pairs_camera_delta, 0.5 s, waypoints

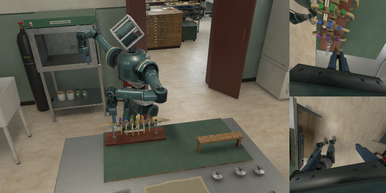R -489 -289 1914, 3 87 49, -62 -36 69, 110. L -199 158 1529, 4 87 49, 12 48 -87, 9. Base. Camera 1079, -3 -87 -49

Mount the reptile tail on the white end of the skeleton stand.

R: position x=+0 y=+0 z=+0 | L: position x=-2 y=-7 z=+15 rotation rx=+0.0 ry=-0.1 rz=+0.0 grip=-8 | base forward=+0 left=+0 turn_left=+0.0
